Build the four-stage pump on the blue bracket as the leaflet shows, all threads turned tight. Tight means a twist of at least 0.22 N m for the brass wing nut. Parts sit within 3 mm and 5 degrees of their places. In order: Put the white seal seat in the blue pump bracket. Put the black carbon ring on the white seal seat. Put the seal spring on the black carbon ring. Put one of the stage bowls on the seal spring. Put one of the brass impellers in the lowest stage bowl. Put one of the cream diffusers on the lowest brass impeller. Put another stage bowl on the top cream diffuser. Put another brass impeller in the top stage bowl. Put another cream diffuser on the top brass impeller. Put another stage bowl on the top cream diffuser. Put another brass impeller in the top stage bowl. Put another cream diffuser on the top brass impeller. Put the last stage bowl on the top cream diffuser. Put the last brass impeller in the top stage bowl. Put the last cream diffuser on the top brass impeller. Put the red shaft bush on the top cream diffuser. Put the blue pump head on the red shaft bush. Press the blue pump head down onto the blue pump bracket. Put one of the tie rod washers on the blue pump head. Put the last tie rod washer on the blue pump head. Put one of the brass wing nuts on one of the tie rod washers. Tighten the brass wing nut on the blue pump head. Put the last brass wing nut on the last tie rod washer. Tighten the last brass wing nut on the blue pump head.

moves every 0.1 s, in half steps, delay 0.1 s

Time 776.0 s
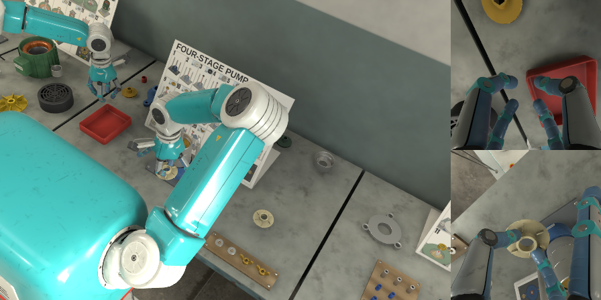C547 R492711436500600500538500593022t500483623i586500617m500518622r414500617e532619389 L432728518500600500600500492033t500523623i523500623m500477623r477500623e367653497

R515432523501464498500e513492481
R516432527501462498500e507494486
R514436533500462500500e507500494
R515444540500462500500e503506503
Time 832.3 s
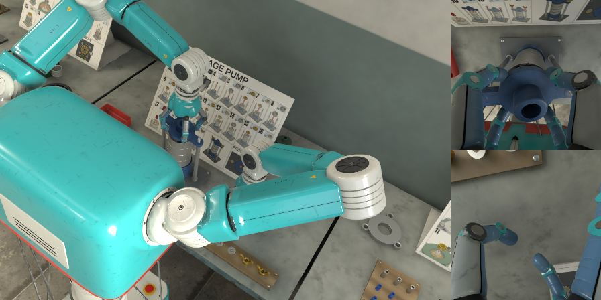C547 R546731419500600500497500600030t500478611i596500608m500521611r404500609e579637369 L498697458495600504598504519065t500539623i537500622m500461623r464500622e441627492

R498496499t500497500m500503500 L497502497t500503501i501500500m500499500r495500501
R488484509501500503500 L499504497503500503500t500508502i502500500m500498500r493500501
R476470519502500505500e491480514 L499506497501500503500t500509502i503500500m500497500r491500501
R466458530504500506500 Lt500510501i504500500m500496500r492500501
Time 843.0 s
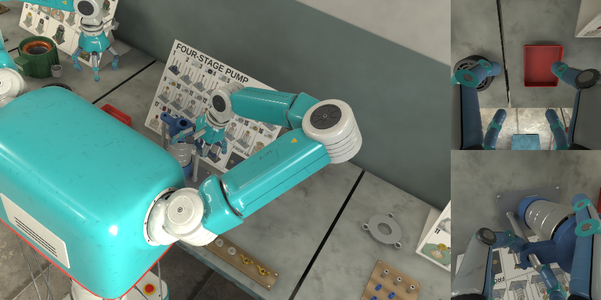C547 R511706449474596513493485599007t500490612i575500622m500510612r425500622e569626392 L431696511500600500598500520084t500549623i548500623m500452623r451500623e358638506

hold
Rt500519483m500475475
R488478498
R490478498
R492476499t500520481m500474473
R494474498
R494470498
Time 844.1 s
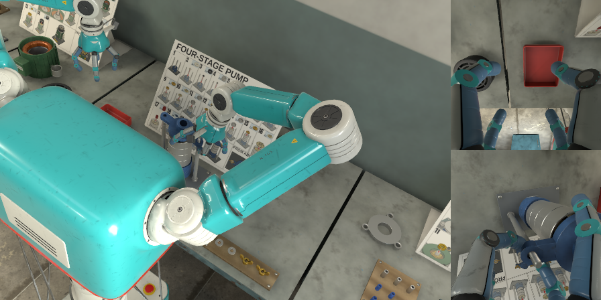C547 R512706449474596512493486599006t500492615i575500622m500511615r425500622e569626391 L431696511500600500598500520084t500549623i548500623m500452623r451500623e358638506

R496462500
Rt500524477m500469467
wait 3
R494464500t500523477m500470469
R494462500t500522479m500471472
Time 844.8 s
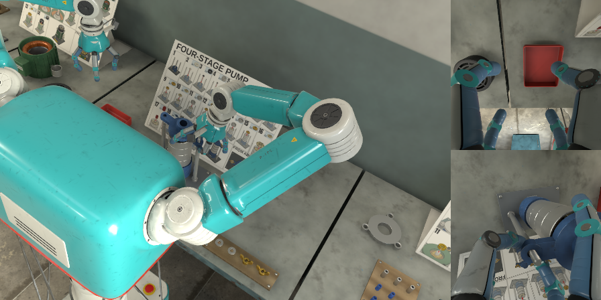C547 R512705449474596511493486599005t500492617i575500622m500510617r425500622e568625391 L431696511500600500598500520084t500549623i548500623m500452623r451500623e358638506

Rt500521480m500472474
R494462500t500520480m500473474
R494462500t500520480m500473474
R494462500t500520480m500473474
Rm500474475
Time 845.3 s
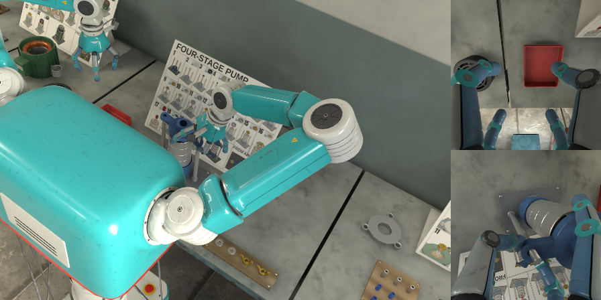C547 R512705449474596512493486599008t500490619i575500622m500512619r425500622e568625391 L431696511500600500598500520084t500549623i548500623m500452623r451500623e358638506

R494462500t500520481
hold
Rm500474475
Rt500521480m500473474
R494462500502498501500
R494462500498496499500m500472473
R494462500494496500500
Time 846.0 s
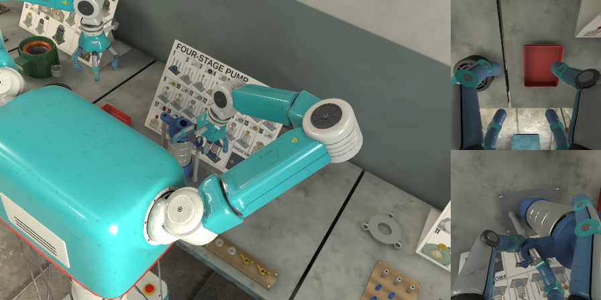C547 R512705448474596510492488599009t500490619i575500622m500512619r425500622e568625391 L431696511500600500598500520084t500549623i548500623m500452623r451500623e358638506

R494462500494496500500
R492462499494496500500
R492462499494496498500
R491462501494496500500
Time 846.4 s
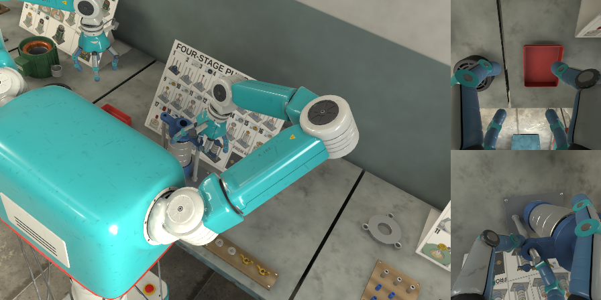C547 R512704448475597501489496599010t500490618i575500622m500513620r425500622e568626394 L431696511500600500598500520084t500549623i548500623m500452623r451500623e358638506

R490464503496496500500
R490466503
R490466503504498501500
hold
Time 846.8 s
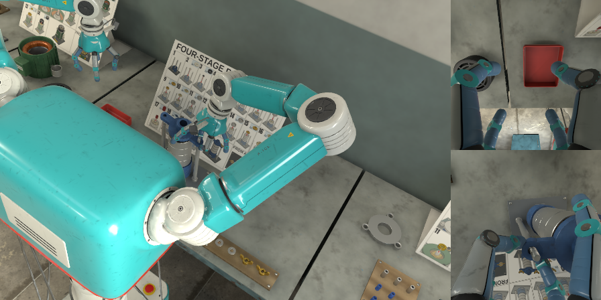C547 R512704448476597495487502599010t500491617i575500622m500515621r425500622e567626397 L431696511500600500598500520084t500549623i548500623m500452623r451500623e358638506

hold
R490482503508500501500t500516487m500476483
R493496502515500501500t500506496m500490494
R493504502519502505500t500501500m500500501
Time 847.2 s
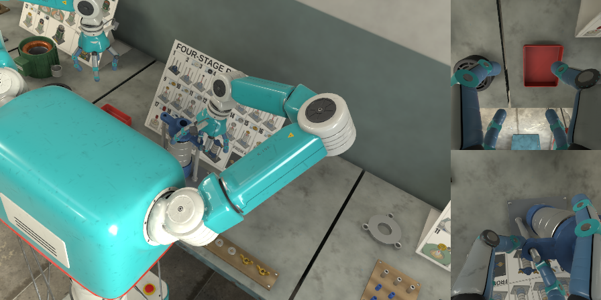C547 R512704448475597499487498599010t500491617i575500622m500514621r425500622e567627396 L431696511500600500598500520084t500549623i548500623m500452623r451500623e358638506

R493512502523502508500t500501500
R493514502525504513500t500502499e519510466
R497512497527506519500e522514457
R499506497528506523500t500491503i507500497m500501495r493500497
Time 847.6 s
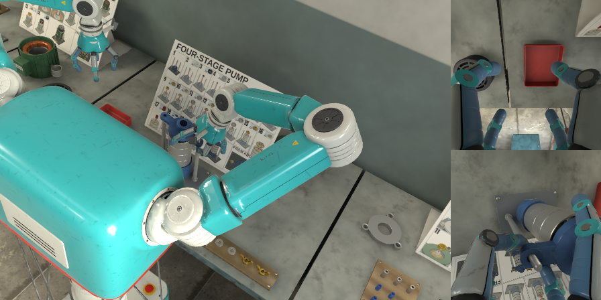C547 R511707449468594514490482598012t500489618i575500622m500514622r425500622e570628392 L430696511500600500598500520084t500549623i548500623m500452623r451500623e358638507

R501504498526506527500t500486504i509500496m500501494r491500495
R501502498523506530500t500485503m500502495r493500496
R499498497521506531500t500488500i508500495m500505496r491500494
R498496499515508533500t500490497i507500495m500510496r490500493
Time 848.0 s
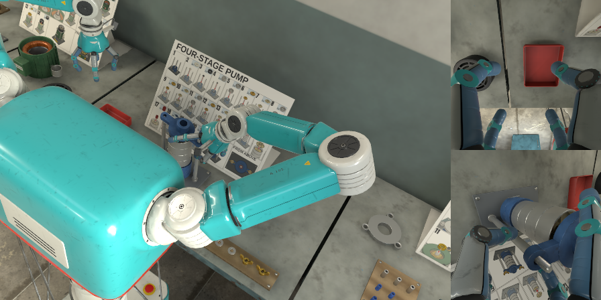C547 R511708449452581532500463593026t500476622i583500618m500515616r417500618e577635381 L430696511500600500598500520084t500549623i548500623m500452623r451500623e358638507

R497498501511510534500t500493496i507500495m500507497r491500493
R498498499508512535500t500497495i508500494r493500495
R498498499506514536500t500500494i506500495m500501499
R498498499501514537500t500502495i505500496r497500498
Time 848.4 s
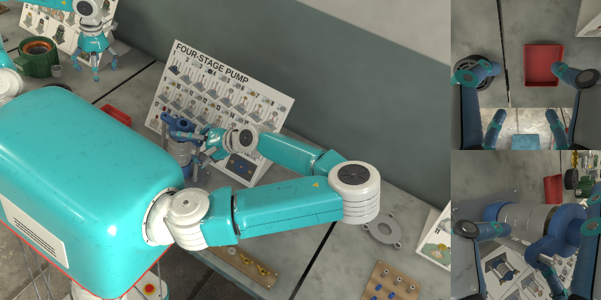C547 R510707449436564542517458589041t500468616i592500612m500522612r406500611e582646372 L430696511500600500598500520084t500549623i548500623m500452623r451500623e358638507

R497498501500514536500t500500497m500495499r498500498
R497496501496514535500t500507498
R498496499492514533500t500510499i502500498
R498498499488514534500t500510499
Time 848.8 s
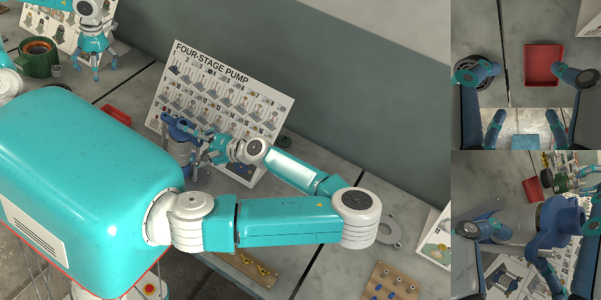C547 R509707450426547549537467587033t500472612i595500609m500519611r404500609e586658367 L430696511500600500598500520084t500549623i548500623m500452623r451500623e358638506

R498498499486512533500e505564481 Le502500501
R498496499486512531500t500504499
R498496499487512529500t500500499m500498499e501554479
R498496499486510527500t500503498i500500499m500494497r502500502
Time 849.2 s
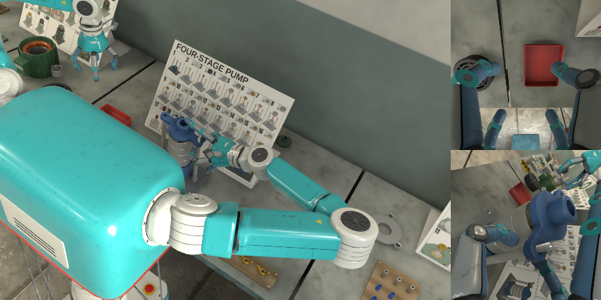C547 R509706450422534552551486585023t500481611i594500610m500517611r404500608e587670362 L430696511500600500598500520084t500549623i548500623m500452623r451500623e358638507

R500498500485506522500t500501499i502500498m500498499r500500501e497542490
R500496500491504512500t500501501i503500497m500502501
Ri502500498
R499498497500500500500i502500498r500500499
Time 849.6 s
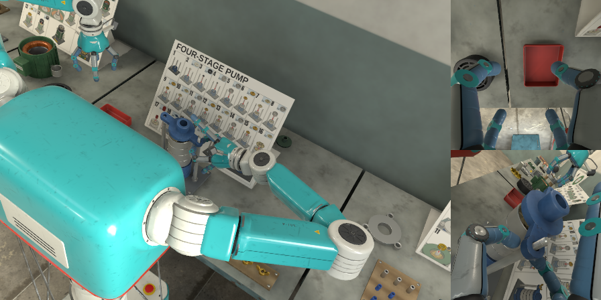C547 R509706450420528553555500583020t500482611i593500611m500516610r405500609e586678360 L430696511500600500598500520084t500549623i548500623m500452623r451500623e358638507

R499498497
Ri502500498r497500497
Rr498500498
R496498499i502500498r498500498
R494498498t500505500i505500496m500496500r497500498
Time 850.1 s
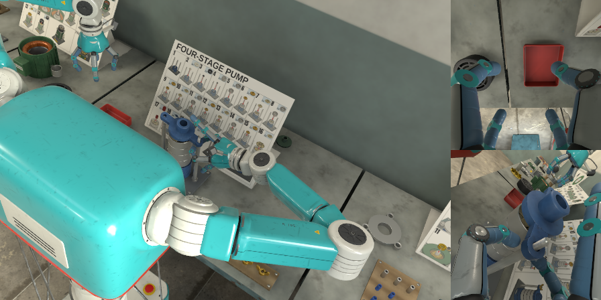C547 R509706450420528553555500583022t500482611i592500613m500517611r407500611e586678360 L430696511500600500598500520084t500549623i548500623m500452623r451500623e358638507

Rm500495500
R498498499t500505500
Rt500505500m500495500
Rt500505500m500495500
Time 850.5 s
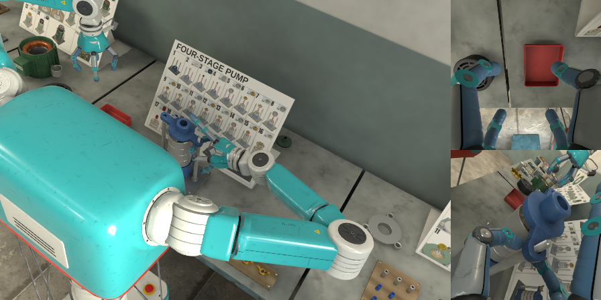C547 R508706450420528553555500583012t500487611i595500610m500513611r404500609e586678360 L430696511500600500598500520084t500549623i548500623m500452623r451500623e358638507

Rt500505500m500495500
Rt500501499m500499499
Rt500502498i499500500m500496497r501500501
Rt500504496i497500503m500493494r505500504
Ri494500505m500494495
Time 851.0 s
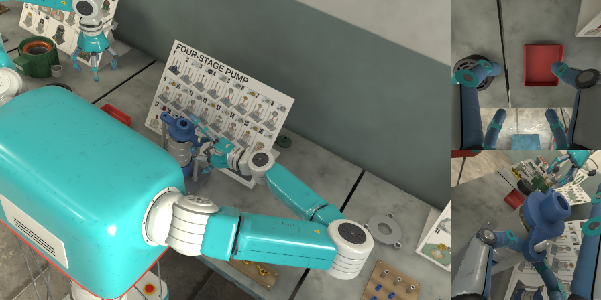C547 R508706450420528553555500584007t500490612i595500609m500511611r404500609e586678360 L430696511500600500598500520084t500549623i548500623m500452623r451500623e358638507

Ri494500505m500493496r505500504
Ri494500504r505500504
Ri495500503r505500504
R501492496i496500502r506500504e500506494
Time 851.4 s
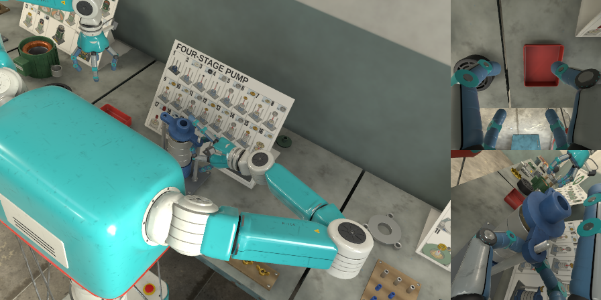C547 R508706450420528553555500584005t500491611i588500615m500509611r410500613e586678361 L430696511500600500598500520084t500549623i548500623m500452623r451500623e358638507

R501488496i494500503r506500504e498510493
R501486498i494500503r506500504
R501484498t500504497i494500503m500493495r506500503
R501482498t500505497i494500503
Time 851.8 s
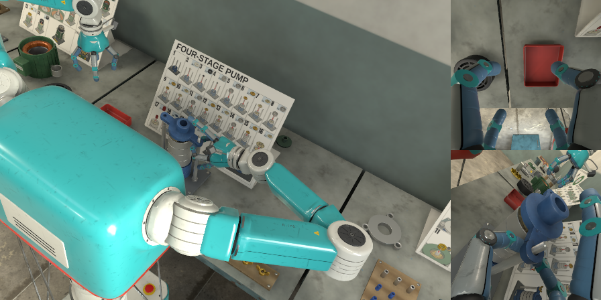C547 R508706450420528553555500584005t500491611i581500619m500509611r415500617e586679360 L430696511500600500598500520084t500549623i548500623m500452623r451500623e358638507

R501480498e500506494
R501478498r506500503
R499476497
R499476497
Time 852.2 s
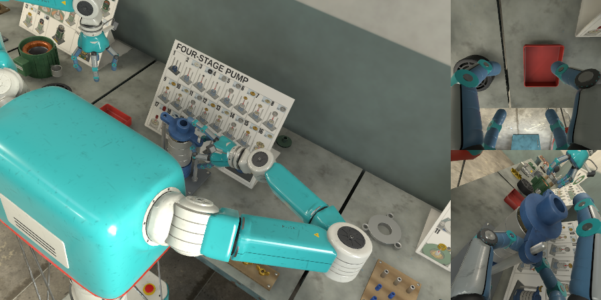C547 R508705450420528552555501584005t500491612i576500621m500509612r418500618e586680360 L430696511500600500598500520084t500549623i548500623m500452623r451500623e358638507

hold
hold
L509488486t500495500i495500500m500505500r504500500
R501480498t500507494m500492494r506500503 L523480477502500501500
R501482496 L538480467t500495500i495500500m500505500r504500500
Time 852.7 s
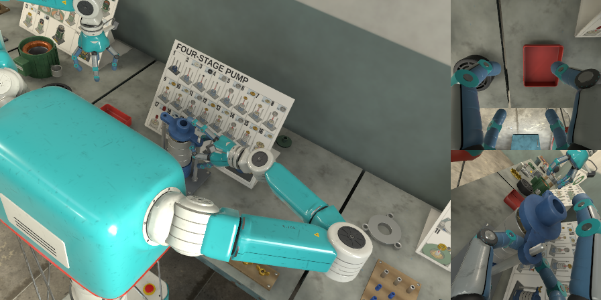C547 R508705450420528553555501584006t500490614i576500622m500509612r417500618e586680360 L431695511500600500598500520082t500548623i548500623m500452623r452500623e359638507

R501484496 L545484459504500501500t500495500i495500500m500505500r505500500
R501484496502500501500 L551488453t500495500i495500500m500505500r505500500
R501486496 L555490450502500501500t500495500i495500500m500505500r505500500
L555490450502500501500t500495500i495500500m500505500r505500500
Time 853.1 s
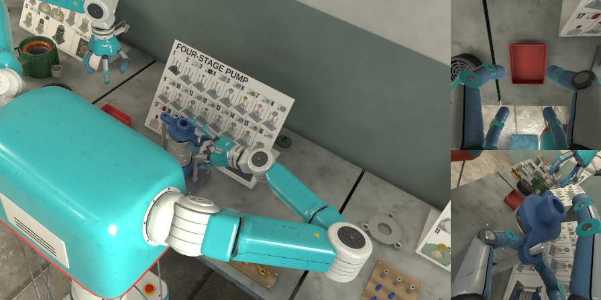C547 R508705450420528553555501583006t500490614i576500622m500509612r417500618e586680360 L443692502499600502598501520068t500540623i541500623m500459623r458500623e374633511

R501488498 L553490449502500501500t500495500i495500500m500505500r505500500e573476503
R501490498 L553490449502500501500t500495500i495500500m500505500r505500500e575474498
L553490449504500501500t500495500i495500500m500505500r506500500e576478496
L554490452t500495500i495500500m500505500r506500500e577482492
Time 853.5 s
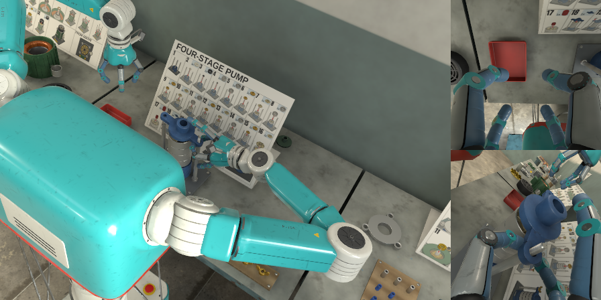C547 R508705450420528553555500584005t500490614i576500622m500509612r417500618e586680360 L453691493497600503598502520058t500535623i536500623m500464623r463500624e386629511

R501490496 L554490452502500501500t500495500i495500500m500505500r506500500e575482487
L554490452501500503500t500495500i495500500m500505500r506500500e574482485
L553490449t500495500i495500500m500505500r506500500
L555490450502500501500t500495500i495500500m500505500r506500500
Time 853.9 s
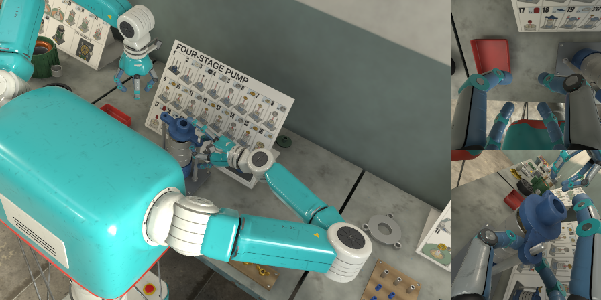C547 R508705450420528553555500584005t500490614i576500622m500509612r417500618e586680360 L467689482495600505598504520044t500528623i530500623m500470623r470500624e406624507

L555492450504500501500t500495500i495500500m500505500r506500500
L552490451t500495500i495500500m500505500r506500500
L551490453502500501500t500495500i495500500m500505500r506500500
L546492457t500495500i495500500m500505500r506500500
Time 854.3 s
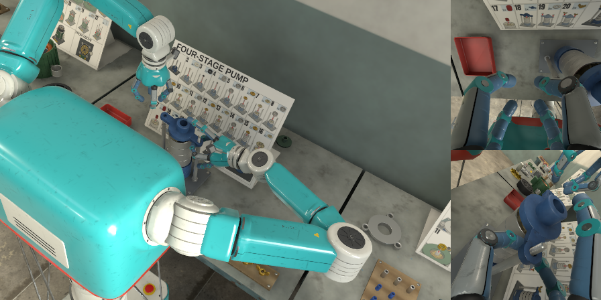C547 R508705450420528553555500584005t500490614i576500622m500509612r417500618e586680360 L477688473494600507598504520034t500523623i525500623m500475623r476500624e418622503

L540496461502500501500t500495500i495500500m500505500r506500499
L533500467t500495500i495500500m500505500r506500499
L527506474502500501500t500495500i495500500m500505500r506500500
L518506481t500495500i495500500m500505500r505500500
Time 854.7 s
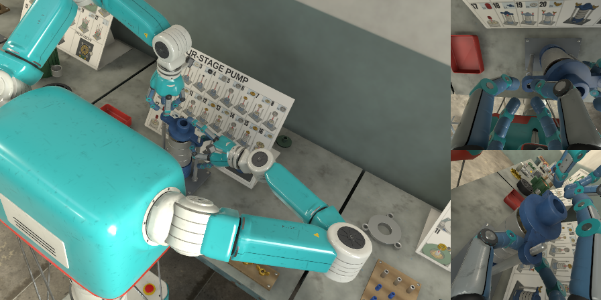C547 R508705450420528553555500584005t500490614i576500622m500509612r417500618e586680360 L486688465493599508598505520022t500516623i519500623m500481623r483500623e429622497

L510506489t500495500i495500500m500506500r505500500
L505502493t500495500i495500500m500506500r505500500
Lt500497500i495500500m500506500r504500500
Lt500498499i498500499m500503499r502500499
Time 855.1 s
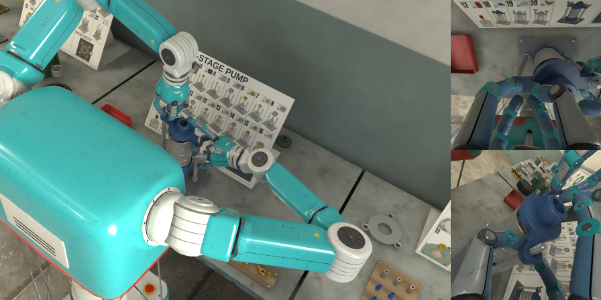C547 R508705450420528553555500584005t500490614i576500622m500509612r417500618e586680360 L489689463493599509598505520010t500510623i514500623m500487624r489500623e433623495

Lt500495497i493500496m500508496r508500496
Lt500496500i496500500m500505500r505500500
L497504497
L499510497t500496500i497500501m500504500r504500500
L498512499i495500500m500505499r505500499
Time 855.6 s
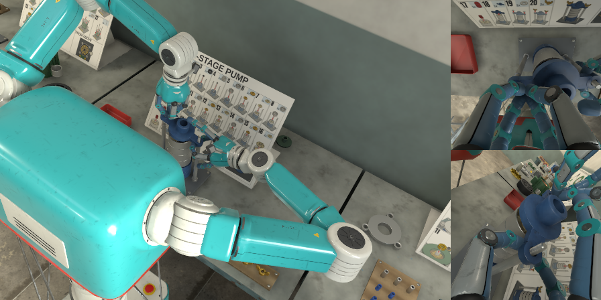C547 R508705450420528553555500584005t500490614i576500622m500509612r417500618e586680360 L489690463493599509598505520002t500507624i509500623m500492624r492500624e433623495

L498510499t500496499i494500499m500505499
L499506497t500494497i493500496m500508496r509500495
L499506497t500493497i493500496m500509496r510500495
L498508499i493500496
